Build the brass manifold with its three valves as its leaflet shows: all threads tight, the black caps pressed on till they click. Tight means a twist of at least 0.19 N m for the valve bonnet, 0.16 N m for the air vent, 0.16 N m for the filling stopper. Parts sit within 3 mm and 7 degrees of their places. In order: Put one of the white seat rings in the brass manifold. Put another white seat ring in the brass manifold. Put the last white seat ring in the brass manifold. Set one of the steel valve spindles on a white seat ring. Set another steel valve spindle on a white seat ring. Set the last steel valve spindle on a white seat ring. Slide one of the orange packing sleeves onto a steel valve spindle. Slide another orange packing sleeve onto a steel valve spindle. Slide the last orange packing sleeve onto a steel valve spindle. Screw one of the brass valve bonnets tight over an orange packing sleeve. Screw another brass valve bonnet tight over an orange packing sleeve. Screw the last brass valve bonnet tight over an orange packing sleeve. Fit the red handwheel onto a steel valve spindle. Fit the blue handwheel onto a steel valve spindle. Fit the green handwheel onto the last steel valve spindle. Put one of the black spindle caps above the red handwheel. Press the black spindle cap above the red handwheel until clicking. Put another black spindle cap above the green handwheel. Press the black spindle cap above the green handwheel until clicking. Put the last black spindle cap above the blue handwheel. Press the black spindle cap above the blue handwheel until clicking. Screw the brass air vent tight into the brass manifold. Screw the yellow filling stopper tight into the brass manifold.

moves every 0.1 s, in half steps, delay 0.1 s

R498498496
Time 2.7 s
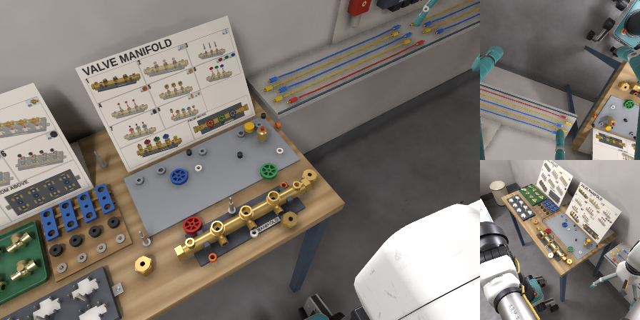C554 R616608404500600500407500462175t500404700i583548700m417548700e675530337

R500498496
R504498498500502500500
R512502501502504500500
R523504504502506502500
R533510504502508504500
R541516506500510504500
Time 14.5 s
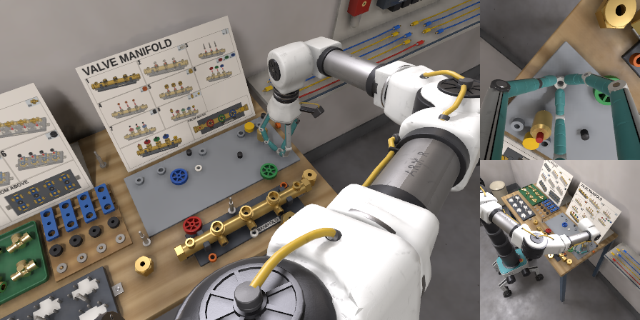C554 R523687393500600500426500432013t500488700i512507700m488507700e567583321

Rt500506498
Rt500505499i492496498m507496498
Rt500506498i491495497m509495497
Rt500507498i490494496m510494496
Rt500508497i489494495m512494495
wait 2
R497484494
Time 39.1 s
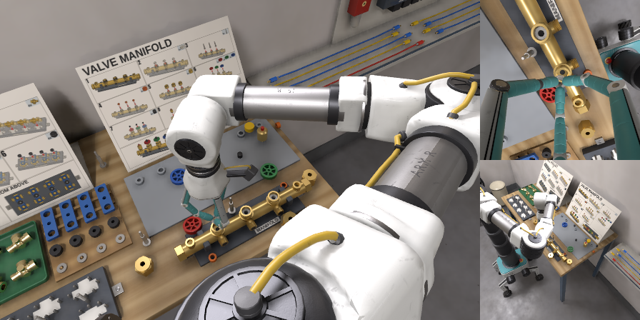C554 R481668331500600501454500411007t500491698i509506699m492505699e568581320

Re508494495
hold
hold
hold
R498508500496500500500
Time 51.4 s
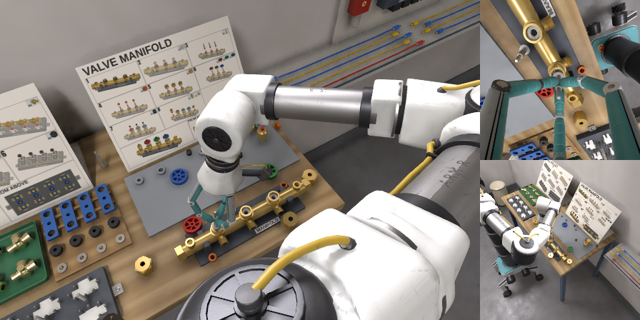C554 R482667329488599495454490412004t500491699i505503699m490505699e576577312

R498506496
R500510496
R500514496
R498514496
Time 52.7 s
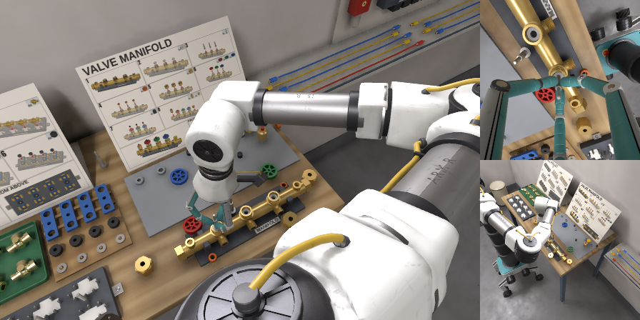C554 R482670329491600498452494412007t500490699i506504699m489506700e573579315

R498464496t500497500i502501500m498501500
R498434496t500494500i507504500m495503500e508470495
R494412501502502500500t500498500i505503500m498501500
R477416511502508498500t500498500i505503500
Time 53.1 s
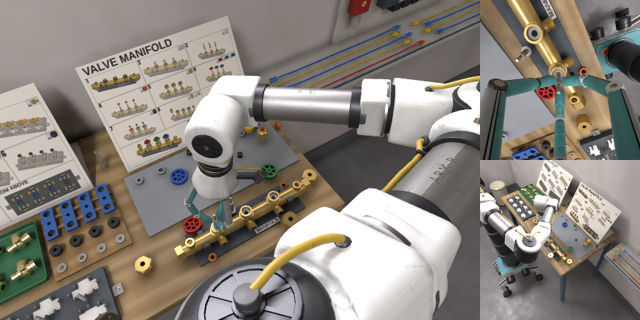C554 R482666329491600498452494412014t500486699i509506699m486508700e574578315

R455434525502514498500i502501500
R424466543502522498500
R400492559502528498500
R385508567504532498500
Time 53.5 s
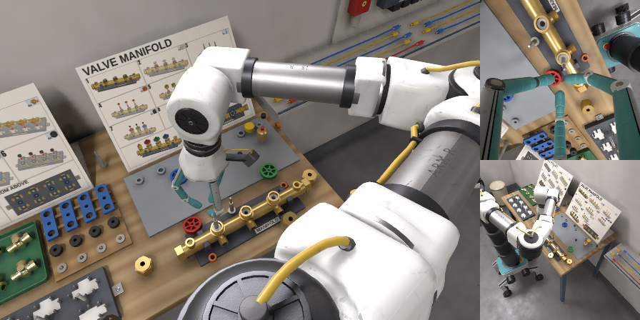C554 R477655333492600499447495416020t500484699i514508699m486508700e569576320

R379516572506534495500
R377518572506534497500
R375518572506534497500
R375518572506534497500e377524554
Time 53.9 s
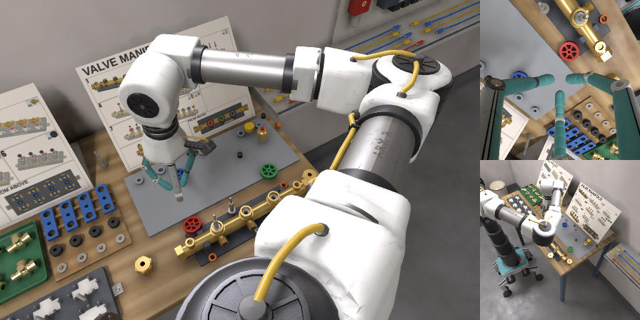C554 R459657345494600502432498426020t500484699i514508699m486508700e550582333

R375518572506536497500e373516548
R375520572508536499500
R375518574508534499500
R375518574508534499500
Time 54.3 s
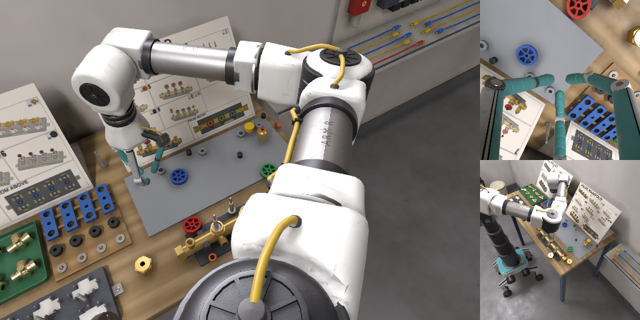C554 R439660357497600505419500441020t500484699i514508699m486508700e529586342

R377518574508534499500
R377518572508534499500
R377518572508534501500
R381516570508534501500
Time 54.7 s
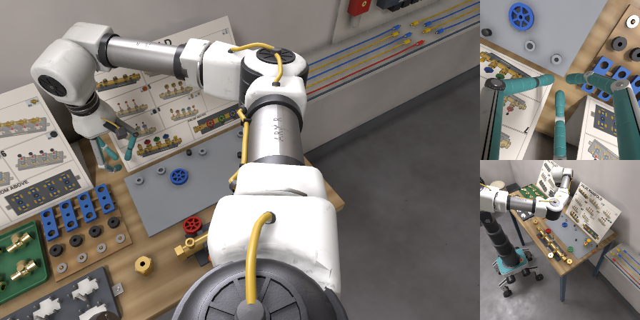C554 R419664370499600509410503457020t500484699i514508699m486508700e507588345

R390516565510532501500
R411512552508526499500
R436508537508520499500
R462504520
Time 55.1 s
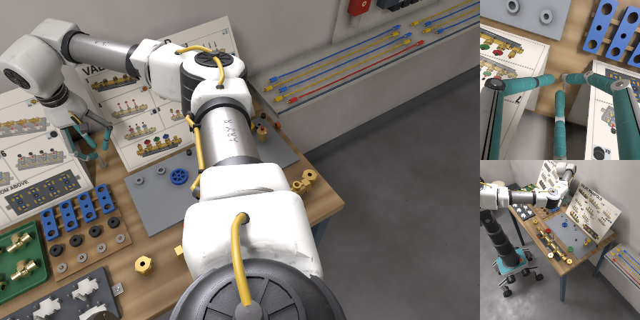C554 R402667381502599512404505474020t500484699i514508699m486508700e485588344

hold
R494498503502502502500
hold
hold
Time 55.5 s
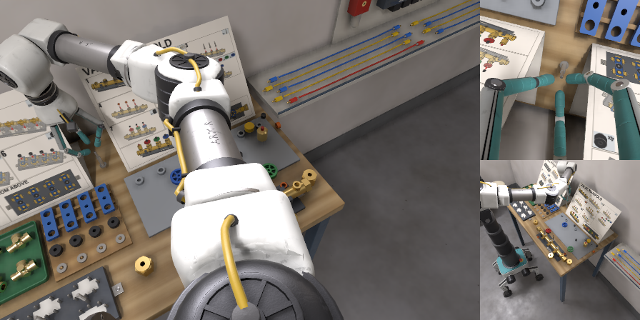C554 R397667384502599514402505479020t500484699i514508699m486508700e479587343

hold
R498514496
R498530496
R500552496
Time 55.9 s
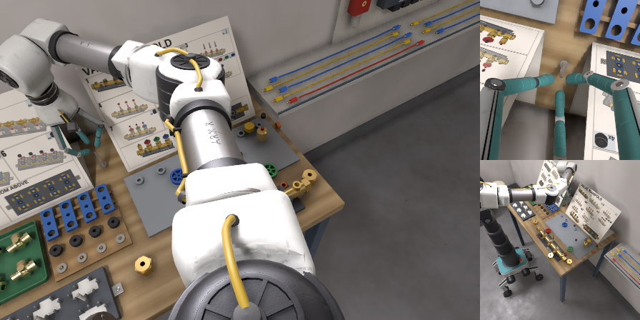C554 R397668384502599514402505479020t500484699i514508699m486508700e479587343

R500562496
R500560496
R498550496t500502500i498499500m503499500
R500532496t500504500i496497500m504498500
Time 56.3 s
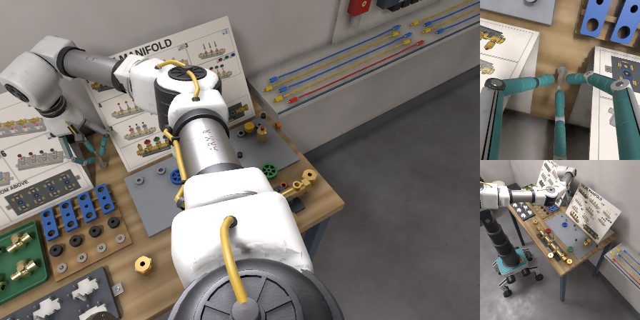C554 R397678384502599514402505479020t500484699i514508699m486508700e478591341

R500518498t500504500m504498500
Rt500504500i496497500m504497500
Rt500504500i496498500m504497500
Rt500504500i495498500m504497500
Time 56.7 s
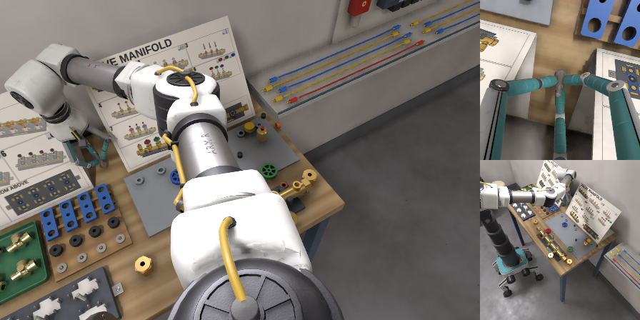C554 R397681384502599514402505479009t500489699i510505700m491505700e477594340

Rt500501500i498499499m503499499
Rt500505498i493496497m508496497
Rt500509496i488493494m513493494
Rt500511496i486492494m514492494
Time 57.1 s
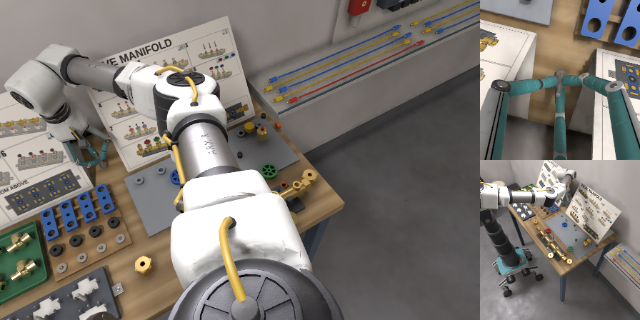C554 R397681384502599514402505479006t500490699i508505700m492505700e477594340

hold
Rt500509496m513492494
hold
Rt500509497
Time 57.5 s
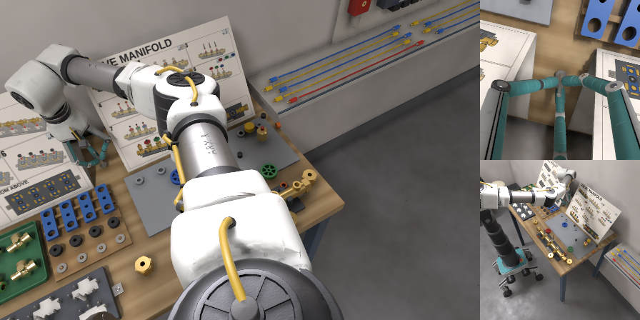C554 R397681384502599514402505479005t500491698i508504699m493505699e477594340

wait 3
R500496498
hold
hold
R500482496
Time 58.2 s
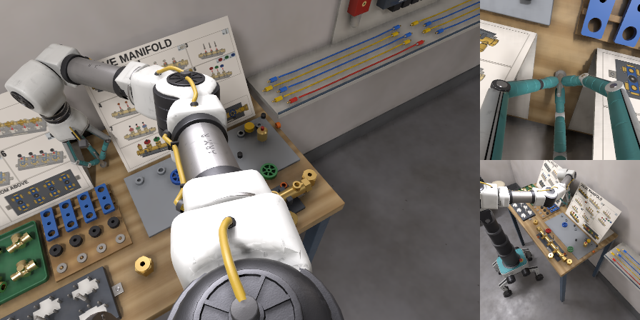C554 R397681384502599514402505479005t500491699i508504699m493504699e477594340

R502462496
R507432493500498500500
R519410490500494500500
R546408477500488500500
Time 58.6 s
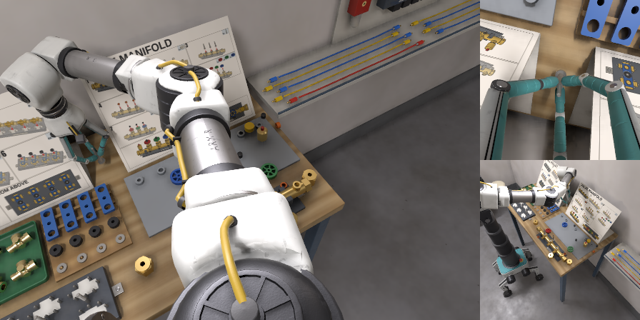C554 R398675384502599514402505479005t500491699i508504699m493504699e479592341

R574420464500482500500
R603446452500478500500
R621468444500476498500
R628482441498474498500
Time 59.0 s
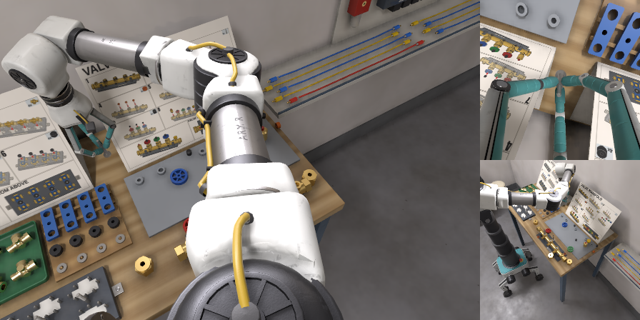C554 R409663379500599515405504470005t500491699i508504699m493504699e493587345

R628488439498474498500
R630490439498474498500
R630490437498474498500
R630490437498474498500
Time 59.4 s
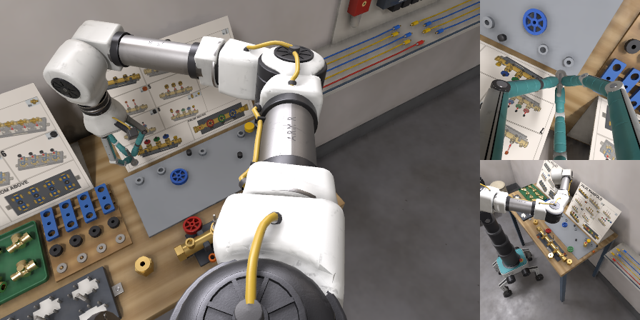C554 R430662370498599515410505456005t500491699i508504699m493504699e516586345

R628490437498474498500
R628490439498474498500e639478450
R628490439500474498500e636472443
R628490439500474498500e639468432
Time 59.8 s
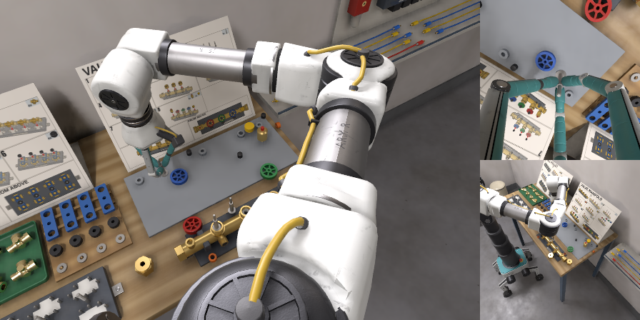C554 R451661361496599514418505444005t500491699i508504699m493504699e539584339

R628490439498472500500e632464423
R628490439498472500500
R628490439498474500500
R628490439500474498500
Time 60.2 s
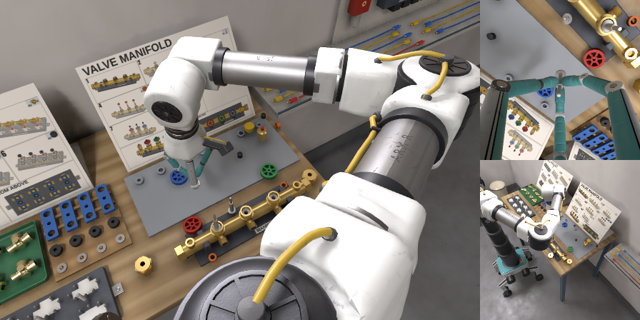C554 R472659352494599513427505432005t500491699i508504699m492504699e560579327

R626490440500476498500
R617496445500480498500
R599504453498484500500
R571516466
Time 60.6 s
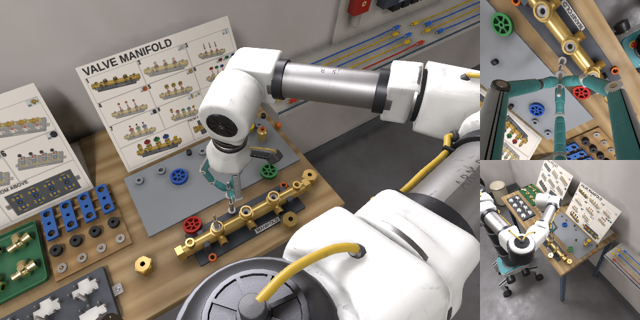C554 R492659343493599513436505423005t500491699i508504699m492504699e578572310

R540526479
R517522488500498498500
R506514495
hold
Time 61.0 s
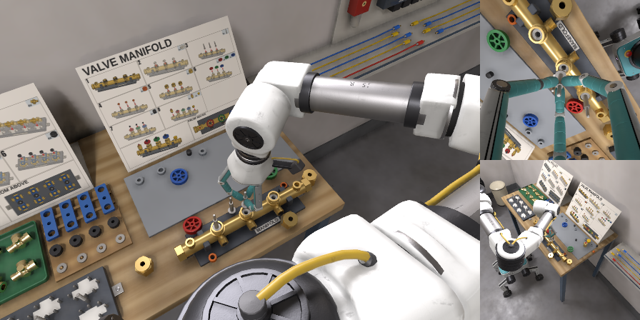C554 R499662340492599512439504421005t500491699i508504699m492504699e585569301

hold
hold
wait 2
R498508498494500501500
R496520500488500501500
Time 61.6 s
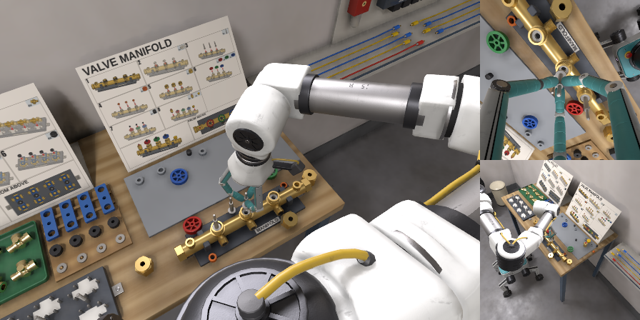C554 R499663340493599512439505421005t500491699i508504699m492504699e585569301

R496528500488500499500
R498528500
R498522498t500509497i487491494m514493494
R498518496
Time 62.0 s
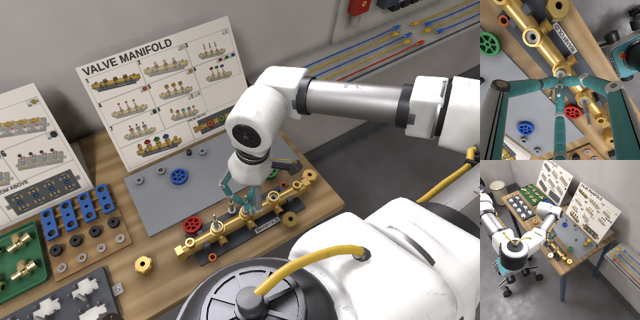C554 R499667340493600506439500421005t500491699i508504699m492504699e583570303

hold
hold
R500500498
hold
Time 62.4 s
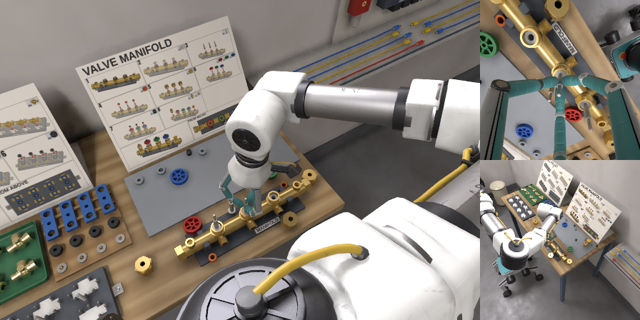C554 R499669340493600506439500421005t500491699i508504699m493504699e583571304

hold
R500498496500502500500t500504498i493496497m507496497
R498498496500504500500t500501500i500500501m500500501
Rt500499500i501500500m499501500
R498494498t500499500i501501500m499501500
R498482498500502500500t500498500i502501499m499501499
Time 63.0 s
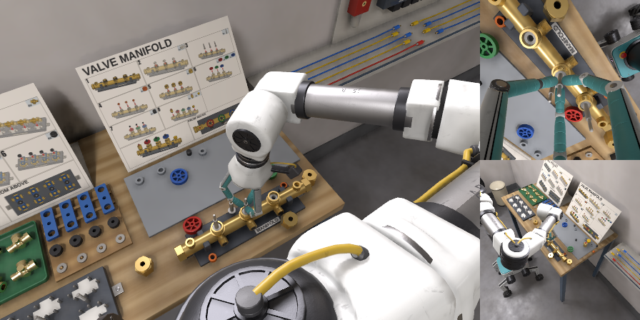C554 R499669340493600506438500422008t500490699i509505700m491505700e583571304

R498462498t500497500i502501500m498501500
R498436498498502498500t500494500i505503500m495503500
R494418499496504496500t500497500i502502500m497502500
R483428508495506492500t500497500i503503500m496502500
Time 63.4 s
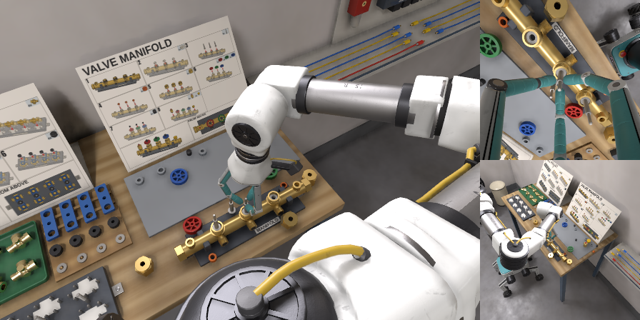C554 R499665340493600506437500422014t500486699i512506699m489507699e583570303

R468454516493508493500
R453500527493508491500i502501500
R445536532493508491500e441532571
R455554525495506492500
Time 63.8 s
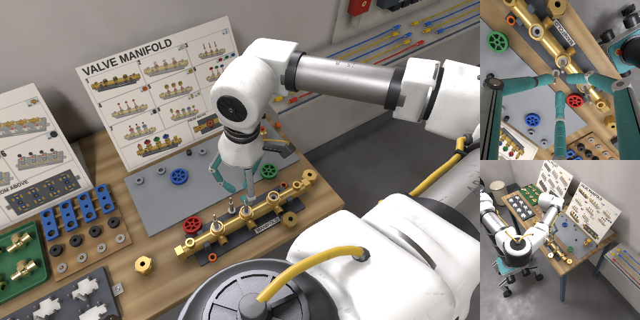C554 R495657342496600503434500425022t500483699i515509699m485509700e579571309

R470552515
R485534506
hold
R498506498500500500500
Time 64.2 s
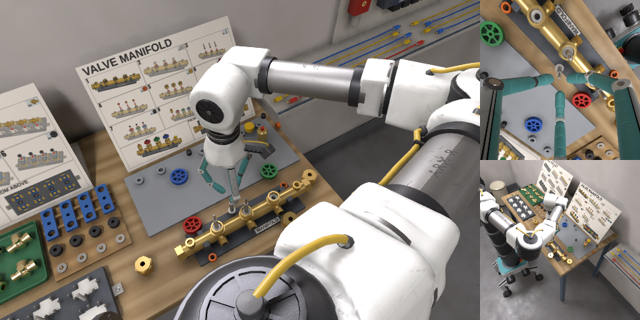C554 R490665345500600500432500426022t500483699i515509699m485509700e572576317

hold
hold
R500498496
R500504496
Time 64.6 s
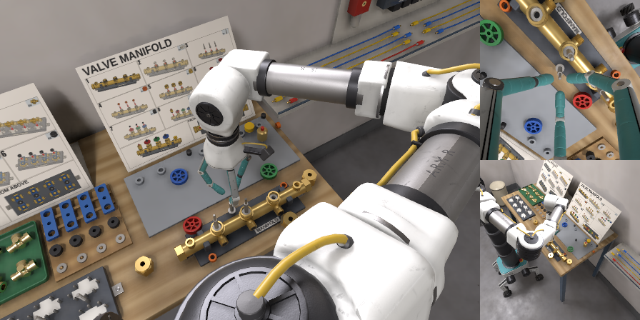C554 R490666346500600500432500426022t500483699i515509699m485509700e572576317

R500520496
R500538496
R500554496
R498558498
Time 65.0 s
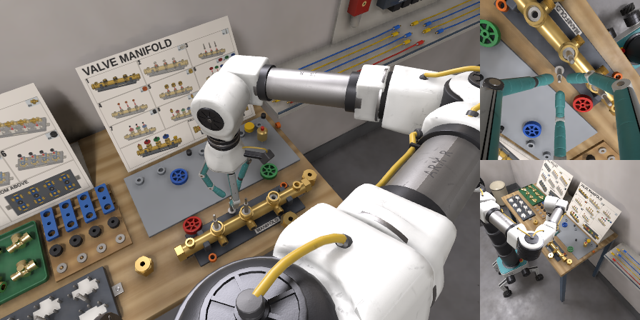C554 R490670345500600500432500426022t500483699i515509699m485509700e571577317

R498554496
R498540496t500504500i496498500m504497500
R500524496
Ri496498500m504497500
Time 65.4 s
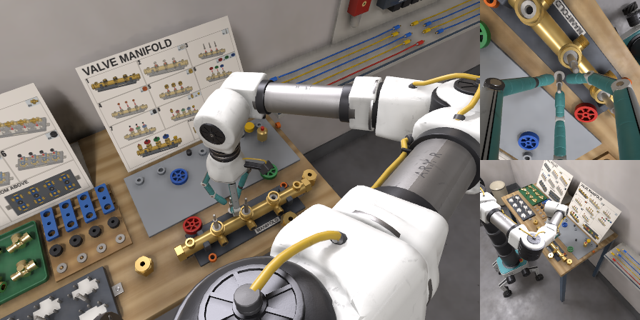C554 R490678345500600500432500426018t500485699i514508699m487507700e570580318

Rt500504501i496498500m505498500
Ri496498500m505498500
Rt500504500i496497500m505498500
Rt500501500i500499500m500499500
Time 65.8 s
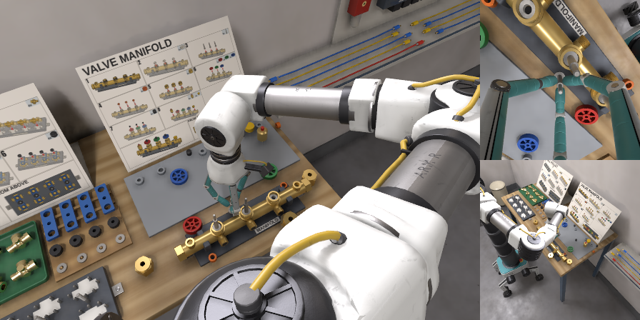C554 R490679345500600500432500426008t500489700i509506700m492505700e570581318

Rt500505498i495497498m505497498
Rt500509496i489494495m511494495
Rt500512495i486492493m515492493
Rt500511496i486492494
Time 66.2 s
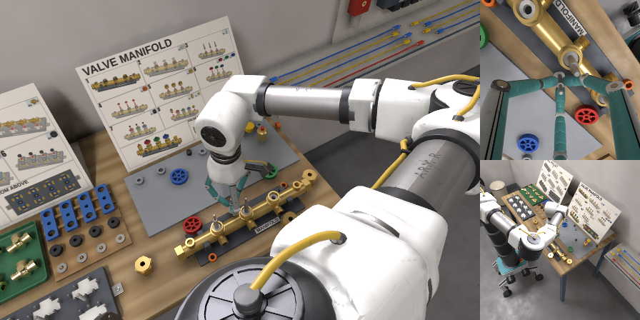C554 R490679345500600500432500426005t500491699i508505699m493505699e570581318

hold
Rm513492494
hold
R498494498
R498482498
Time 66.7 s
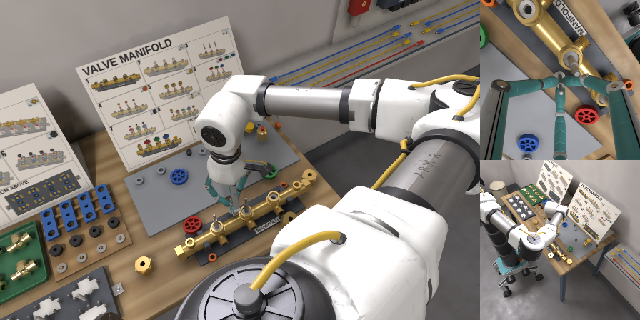C554 R490679345500600500432500426005t500491699i508505699m493504699e570581318

R498464498
R500434498
R504408498
R524396499500496500500
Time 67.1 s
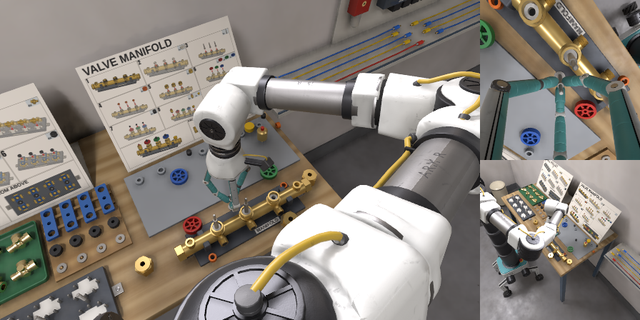C554 R490673346500600500432500427005t500491699i508505699m493504699e571579318

R549398503500492500500
R583426507500490500500
R608456512500490500500
R614486513500490500500
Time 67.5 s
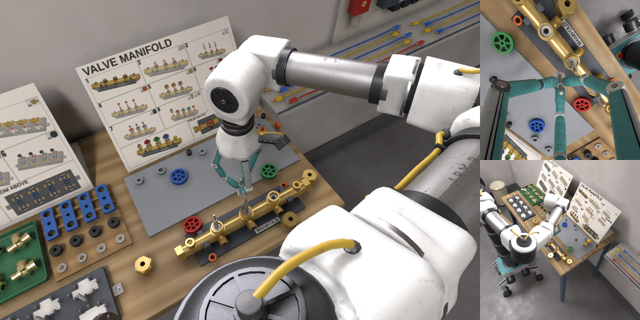C554 R498659347500600500435500424005t500491699i508505699m493504699e577573312

R604506513500490498500
R575520508
R545528503
R518524500
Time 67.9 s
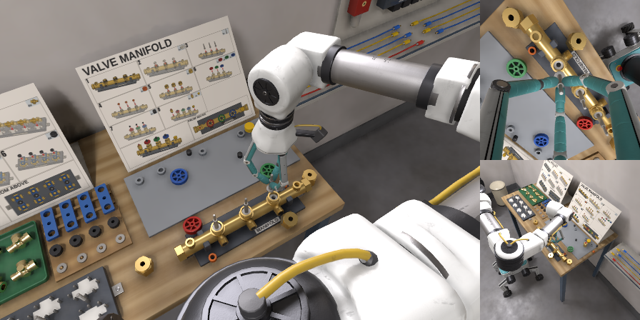C554 R514660349500600500439500421005t500491699i508505699m493504699e585567301

R506514499
hold
hold
hold
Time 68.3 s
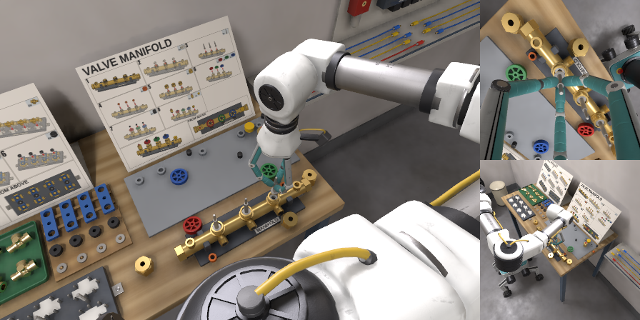C554 R516663349500600500439500421005t500491699i508505699m493504699e586567300

R498506498496500500500
R496514500492500501500
R496522500t500509497i486491494m514493494
R498524500
R498522498
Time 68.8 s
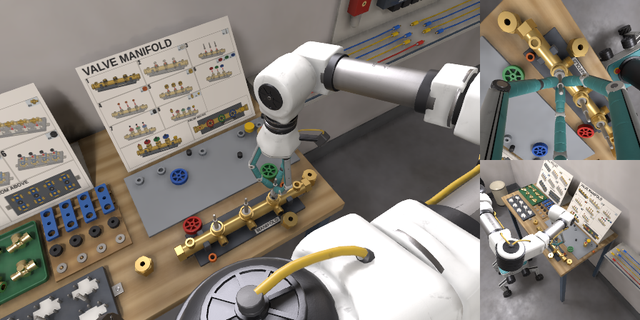C554 R516665349500600497439497421005t500491699i508505699m494504699e585568301

R498516496
R498514496
R500512498
hold
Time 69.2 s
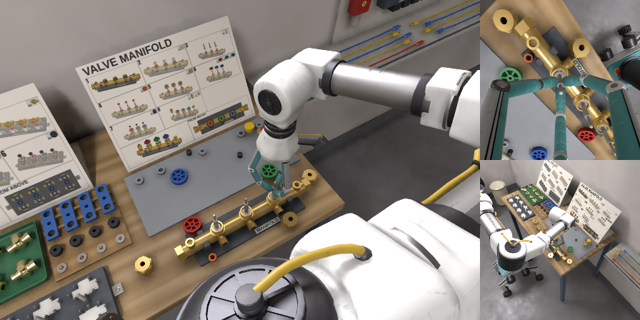C554 R515669349500600496439497421005t500491699i508505699m494504699e584569302

hold
R498498496
hold
hold
hold
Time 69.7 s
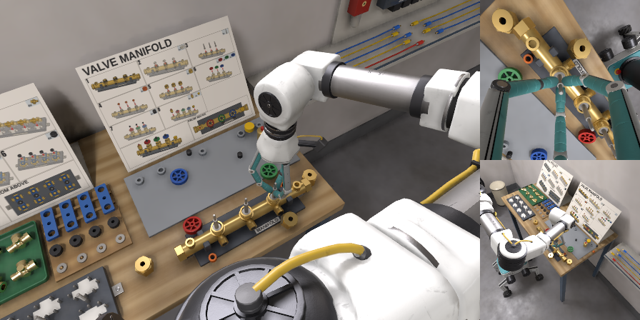C554 R515670349500600496439497421005t500491699i508505699m494504699e584570302

R498498498500502500500t500507498i489494496m510494496
R498498498500504500500t500502500i496498499m504498499
Rt500499500i501500500m499500500
R500496498t500500499i500500499m500500499
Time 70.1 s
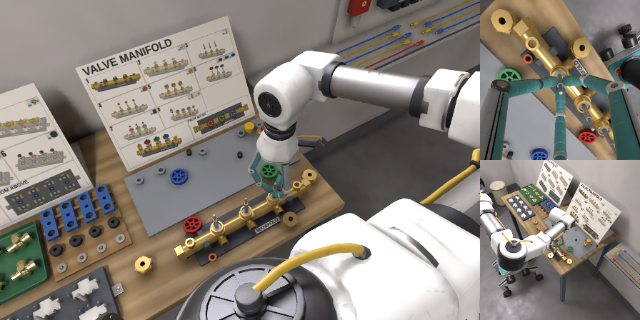C554 R515670350500600496438497422006t500490699i509505699m493505699e584570302

R502486498t500500499i500500499m500500499
R506476503500498496500t500499500i501500500m499501500
R516478514499488490500t500495500i504502500m496502500
R531492527500478484500t500488500i510506500m489506500
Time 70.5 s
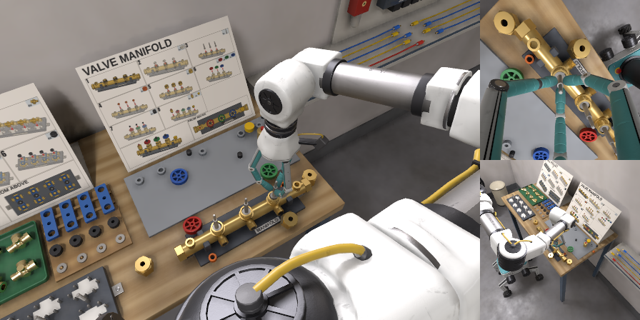C554 R516668350501600496438497421009t500489699i510506699m492506699e584569302

R549514545500470478500t500485500i513508500m486508500
R563532557499466476500t500483500i515509500m484509500
R567544559497466476500t500484500i515508500m485508500e479512530
R562550553498470478500t500483500i515508500m485508500e479514528
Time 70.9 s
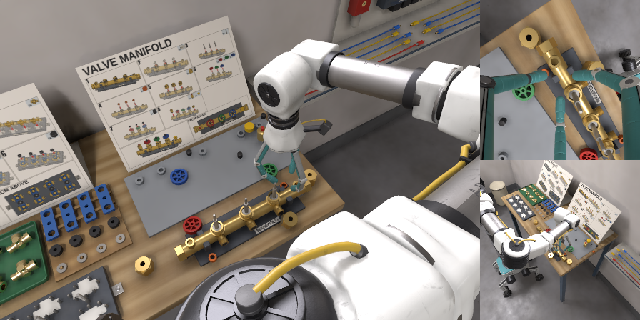C554 R525670357512599497451503413048t500469699i526515699m475515699e582571305

R549544539498480484500t500483500i515508500m485509500
R533538523i511507500m488507500
R517524508
R508512501
